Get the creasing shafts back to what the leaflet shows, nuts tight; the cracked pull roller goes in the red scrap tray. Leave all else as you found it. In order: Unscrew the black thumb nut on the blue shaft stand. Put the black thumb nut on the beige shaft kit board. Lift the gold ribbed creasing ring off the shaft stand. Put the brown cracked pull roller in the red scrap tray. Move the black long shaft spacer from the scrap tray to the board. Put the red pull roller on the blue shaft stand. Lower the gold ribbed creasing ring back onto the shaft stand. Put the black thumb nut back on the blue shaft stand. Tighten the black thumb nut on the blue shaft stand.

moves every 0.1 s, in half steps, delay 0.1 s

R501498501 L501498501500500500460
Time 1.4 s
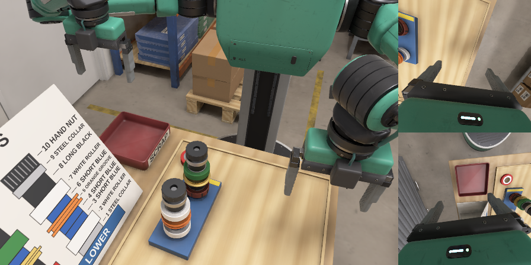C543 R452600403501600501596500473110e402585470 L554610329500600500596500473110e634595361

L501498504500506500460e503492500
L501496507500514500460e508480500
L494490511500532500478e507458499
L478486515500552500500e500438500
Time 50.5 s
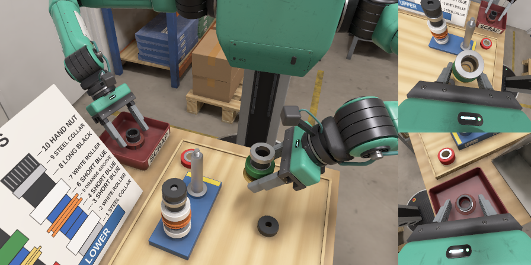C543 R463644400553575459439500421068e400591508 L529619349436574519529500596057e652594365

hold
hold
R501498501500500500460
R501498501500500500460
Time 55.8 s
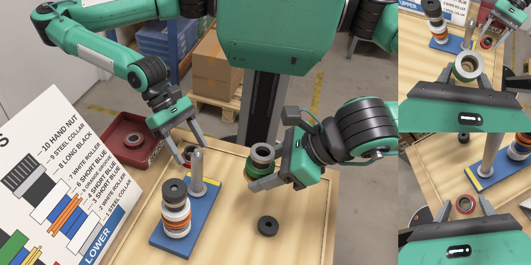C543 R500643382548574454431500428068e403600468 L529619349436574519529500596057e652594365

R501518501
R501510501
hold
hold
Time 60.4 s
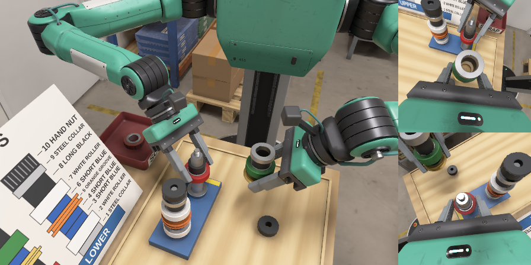C543 R503632356548574454431500428053e411596447 L529619349436574519529500596057e653593365

R501536501
R500524503499500501500
R501510504
hold
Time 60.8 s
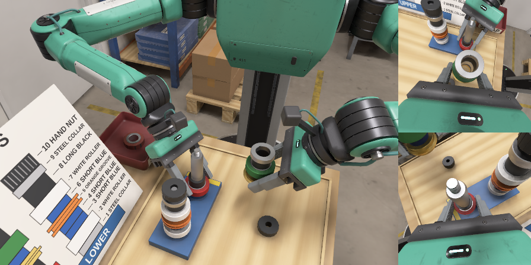C543 R503640356548574454431500428053e411598447 L529619349436574519529500596057e653593365

R501498501
hold
R501498501500500500521
hold
hold
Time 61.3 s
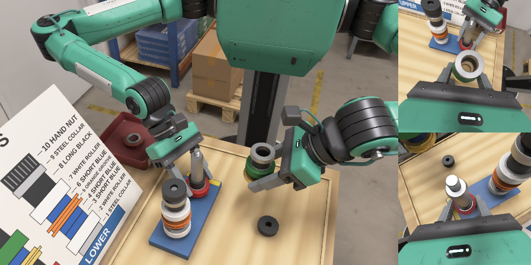C543 R503640356548574454431500428070e411598447 L529619349436574519529500596057e653593365

hold
R500496503
R494488508
R485478517
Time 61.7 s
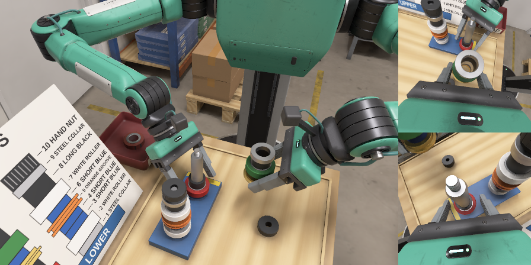C543 R503639357548574454431500428074e411598448 L529619349436574519529500596057e653593365

R474460530
R465446541 L500494503
R455440554 L493490504
R450442564500500500500 L480482508
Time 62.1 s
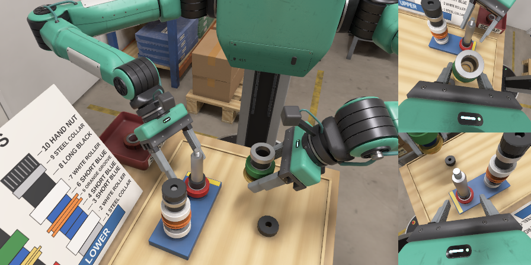C543 R495629365548574453430500428074e405594459 L528619349436574519529500596057e652593365

R446446573 L461466512
R443446579 L446452513
R442448582 L429448518
R444448580 L420454523
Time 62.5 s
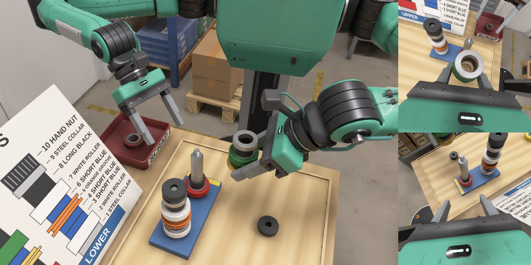C543 R483617382548574453430500428074e400590480 L516610352436574520529499596057e641589362

R447450575 L420470526e423476488
R451454568 L429488526e428482491
R467468550 L451500521
R482480531 L473504515
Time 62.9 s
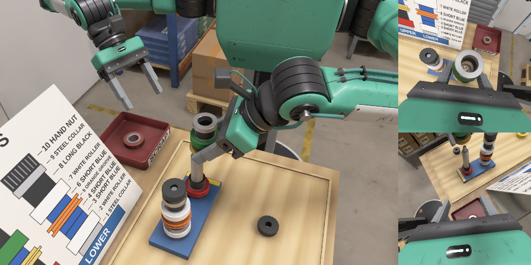C543 R472608396548574453430500428074e399587499 L501607357436575520529500596057e627585360

R494490514 L491504505
hold
hold
hold
hold
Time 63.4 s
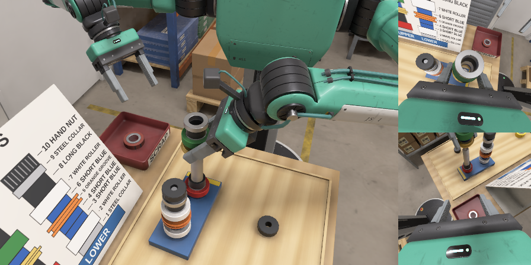C543 R471607397548574453430500428074e399586501 L499608358436574519529500596057e625585360

hold
hold
L504496502
hold
L504496502
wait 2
L504506502
L504516502
L504522502
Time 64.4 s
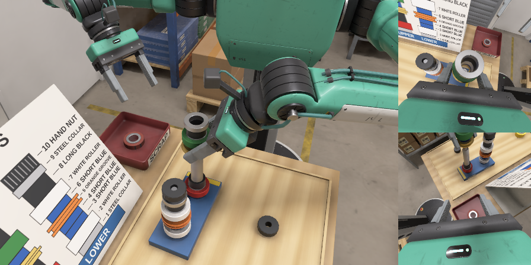C543 R471607397548574453430500428074e399586501 L499610357436574519529500596057e626586360

L504522502
L503524503
L503524503
L504526502
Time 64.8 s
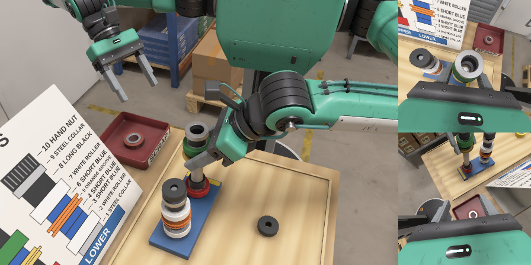C543 R471607397548574453430500428074e399586501 L499615358436574520529500596057e626590360

L503524500
L503524500
L504524502
L504526502
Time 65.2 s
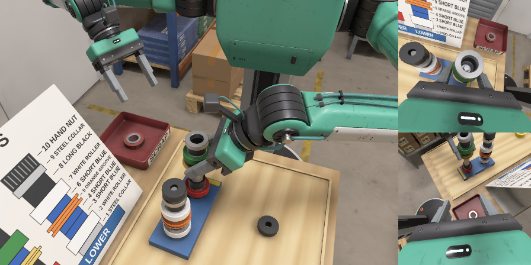C543 R471607397548574453430500428074e399586501 L499621358436574520529500596057e627593360

L503526500e500506500
L503524500e497508500
L504522502
L504522502
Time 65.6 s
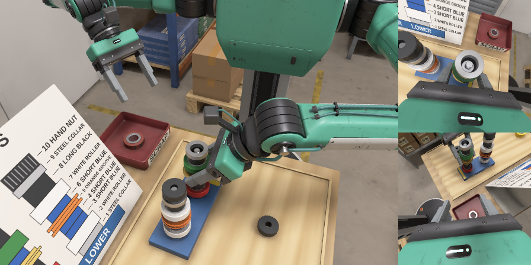C543 R471607397548574453430500428074e399587501 L499628358436574520529500596057e627596360

L504518502
L503508500
hold
hold
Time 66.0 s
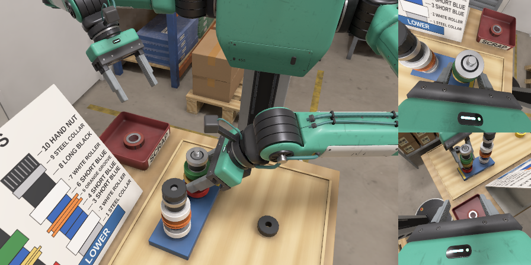C543 R471607397548574453430500428074e399587501 L499631358436574520529500596057e627597360

L503498500499500499521
hold
hold
hold
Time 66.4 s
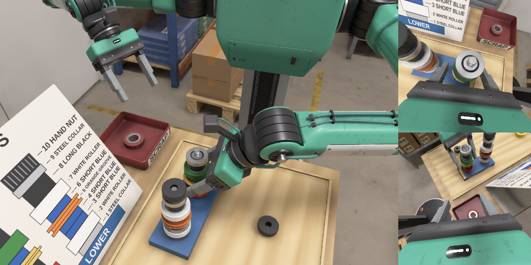C543 R471607397548574453431500428074e399587501 L500631357436575519529500596078e627597360

L507494502
L516484499
L527472494
L538460491
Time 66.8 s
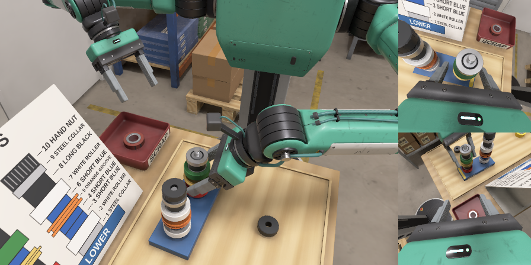C543 R471607397548574453431500428074e399587501 L502628356436575519529500596078e630596360

L544460489499500499500
L543470487497500494500
L547490480495502483500
Re500500497 L560508468491502464500e499452499
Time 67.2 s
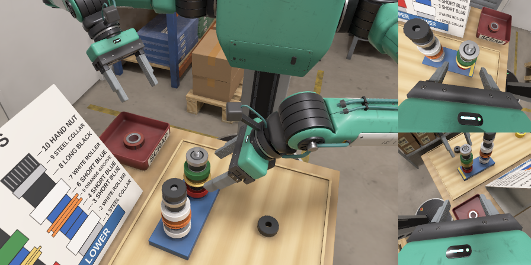C543 R471607397548574453431500428074e399587501 L512623353441579517529501596078e636591361

L576524455486502453482e490446498
L584534449484502449500e489452500
L582544450483502447500e480460499
L574546453483502447500
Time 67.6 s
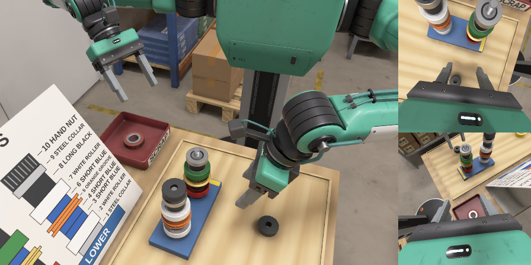C543 R471607397548574453430500428074e399587501 L528630342473596508530500595060e634581361

L561540462484500454500
L542528474490500466500
L526516487494500479500
L511504495496500490500
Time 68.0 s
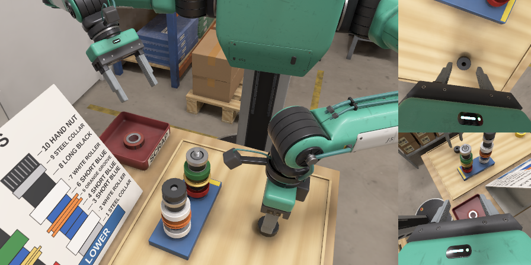C543 R471607397548574453430500428074e399587501 L537637336499600501530500595060e629577360

hold
hold
hold
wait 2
L500510503
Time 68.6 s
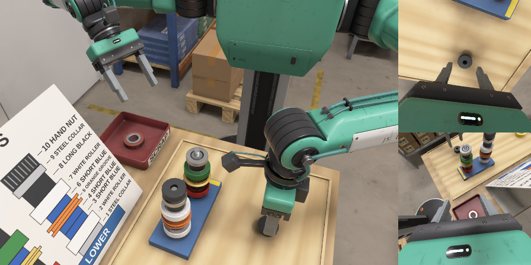C543 R471607397548574453430500428074e399587501 L538637336500600500530500595060e628577360

L498520504
L498532504499502501500
L500538503
L504534502
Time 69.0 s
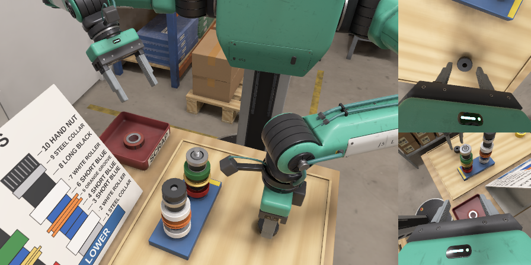C543 R471607397548574453430500428074e399587501 L537642336500600499531501595060e627580360

L503526500e493510498
hold
L503502503
hold
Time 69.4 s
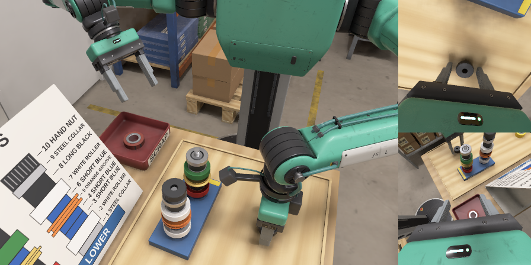C543 R471607397548574453430500428074e399587501 L537647336500600499531501595060e627581360

L501498501501500501470
L501498501
hold
hold
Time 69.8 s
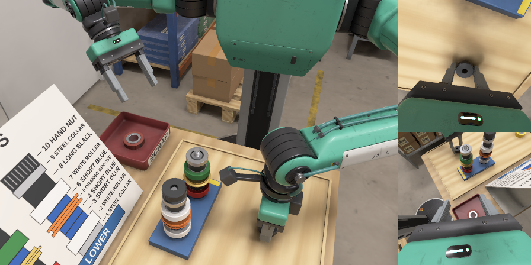C543 R471607397548574453430500428074e399587501 L537647336499600500531500595040e627582360

hold
hold
L501486501
L500468503
L490444510
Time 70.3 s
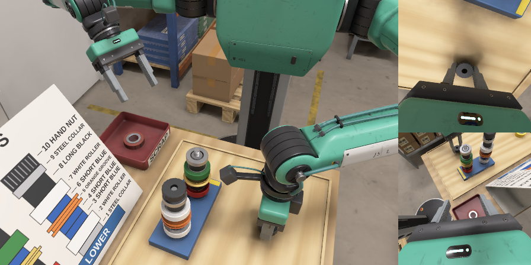C543 R471607397548574453430500428074e399587501 L537644336499600500531500595040e628580360

L478424518
L462412527499502499500e462456503
L450410534500504500500e450450506
L441414539500504500500
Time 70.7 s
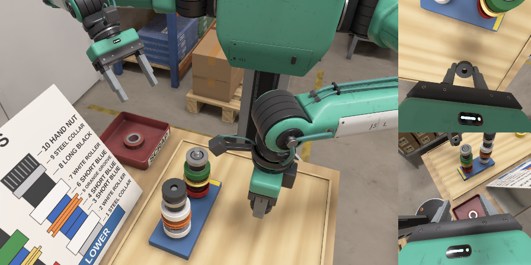C543 R471607397548574453430500428074e399587501 L529627342500600500533500595040e621571361

L439418541500504500500
L434424543500504500500
L428432543500504500500
L425450543500504500500
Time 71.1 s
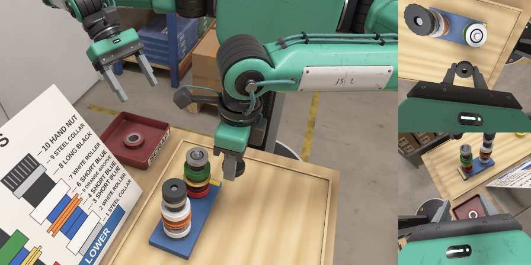C543 R471607397548574453430500428074e399587501 L514610351500600500535500594040e606563363

L430466539499504501500e427478519
L451488530499504501500
L473502518
L488506508501502501500
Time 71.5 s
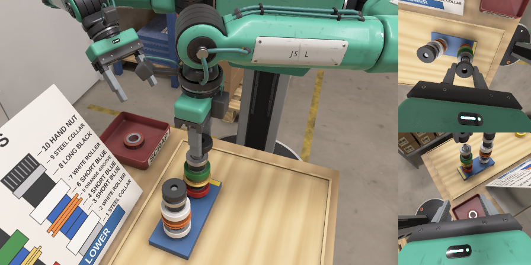C543 R471607397548574453430500428074e399587501 L502607357500600499538501593040e595561366

hold
hold
hold
hold
hold
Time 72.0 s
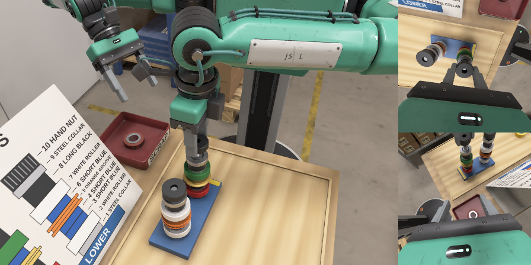C543 R471607397548574453430500428074e399587501 L501607357500600500538500592040e594561366

L504506502499502501500
L503516503499504501500
L503518503
L503516503
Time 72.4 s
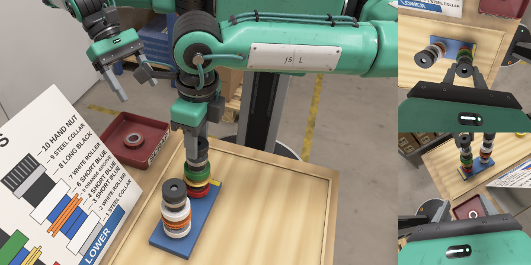C543 R471607397548574453430500428074e399587501 L501610357499600499540501592040e595562366

L504510502
L504502502500508500500
L504504502500544500500
L504504502499582499500e496512498
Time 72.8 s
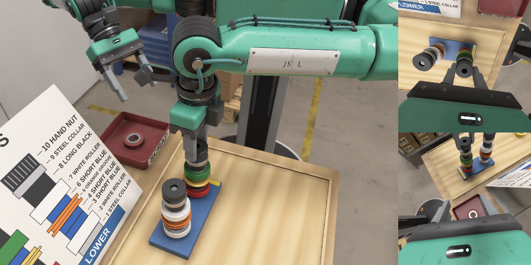C543 R471607397548574453430500428074e399587501 L501611358499600500552501585040e595564365

L504504502499604499500
L504504502499610499500
L503504500499610499500e496516498
L503504500499612499500
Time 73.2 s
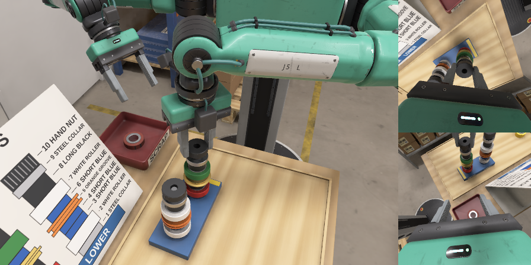C543 R471607397548574453431500428074e399587501 L501611358499600500597501522040e595567365

L503504500497612500500e496512498
L503504500499612501500
L503504500499614499500
L503504500497614500500e496512498
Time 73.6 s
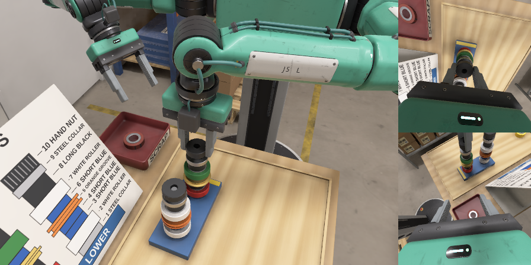C543 R471607397548574453430500428074e399587501 L501611358500600500582500443040e594569364

L501504501499612501500
L501504501500612500500
L501504501500612500500e494508500
L501504501499612501500
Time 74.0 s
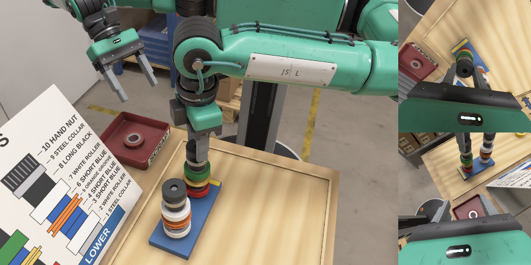C543 R471607397548574453430500428074e399587501 L502611357500600500513500401040e594571364

L500504503499614501500
L500504503500614500500e494512500
L500504503499612501500
L500504503499612501500
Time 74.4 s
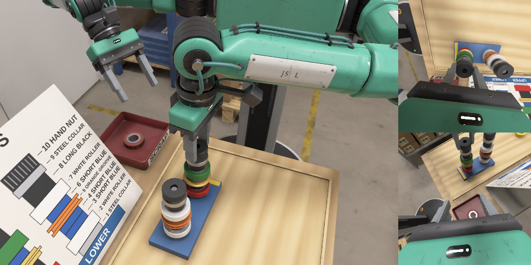C543 R471607397548574453430500428074e399587501 L502611357499600500435499424040e594573364

L501502504500612500500e497510500
L501502504499612501500
L501502504499614501500e497506500
L501502504500614500500
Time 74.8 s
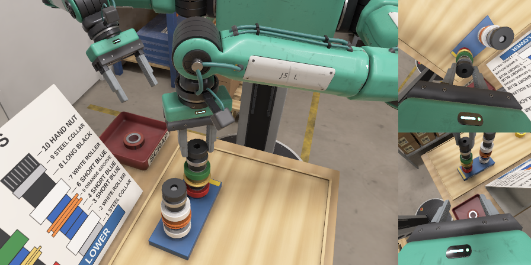C543 R471607397548574453430500428074e399587501 L501611357500600500400500498040e594574364

L503502506500612500500
L503502506499612501500e499510499
L503502506500610500500
L504502504500600500500e497504500
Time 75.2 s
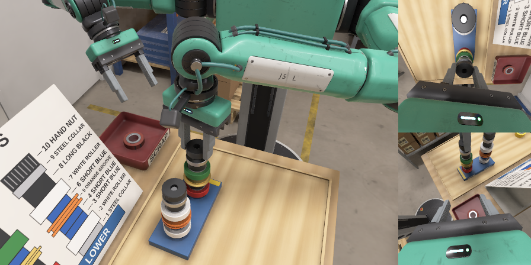C543 R471607397548574453430500428074e399587501 L501611357500600499431500572040e593575364

L504502504500562500500
hold
hold
hold
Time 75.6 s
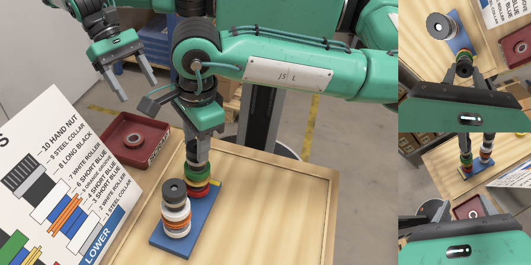C543 R471607397548574453430500428074e399587501 L501611357499600499452500588040e593575364

L504498502
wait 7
L504500502500460500515
L504502504500418500513
L504502504500398500500e499496501
L503500503500392500500
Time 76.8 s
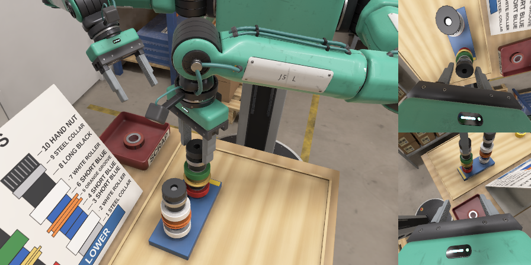C543 R471607397548574453431500428074e399587501 L501612358500600500422500563053e593575364

L503498500500390500500
L503498500500390500500
L501498501499388501500e499492501
L503498503499388501500
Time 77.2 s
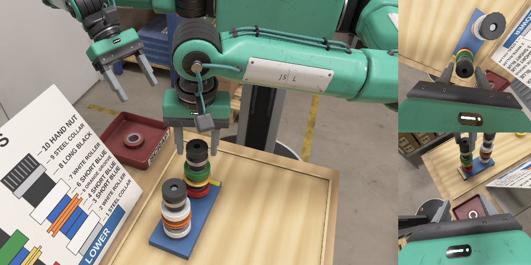C543 R471607397548574453430500428074e399587501 L501612357500600500401500485053e594574364

L504496502500390500500
L503498500501390501500e496494501
L501498501501390501500
L503498503500390500500
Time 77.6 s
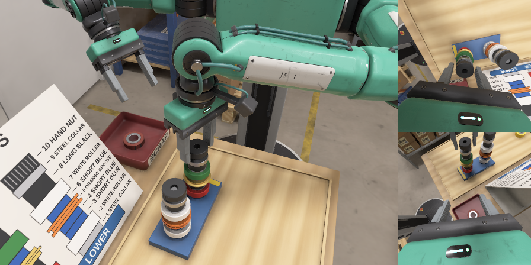C543 R471607397548574453430500428074e399587501 L501612357499600499445499416053e594573364

L503498503500390500500e497492503
L503498503500390500500
L503498500501388501500
L503498500501388501500e499492501
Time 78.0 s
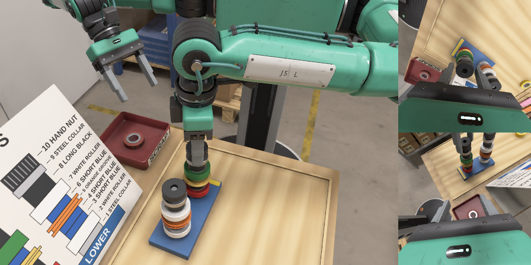C543 R471607397548574453430500428074e399587501 L501612358500600499525499403053e594571364

L504498502500390500500
L503498503500388500500
L503498503500388500500
L501498501500390500500e497492503
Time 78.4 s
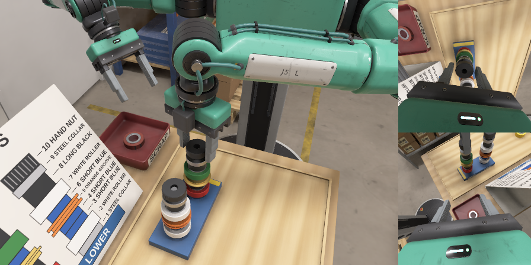C543 R471607397548574453430500428074e399587501 L501612357500600500589500455053e594570364

L501498501499390501500
L503498503500390503500e501488501
L504498502501390501500
L503498500500390500500
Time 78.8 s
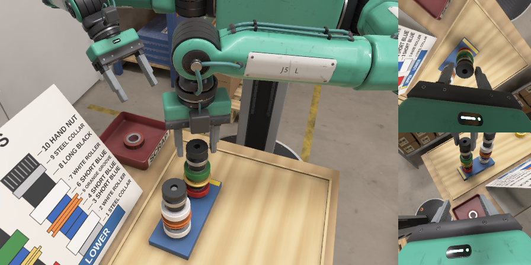C543 R471607397548574453430500428074e399587501 L501612358499600499594501535053e595567365

L501498501500394500500e498488504
L503498503500406500500
L504496502500442500500
L503496500499488501477
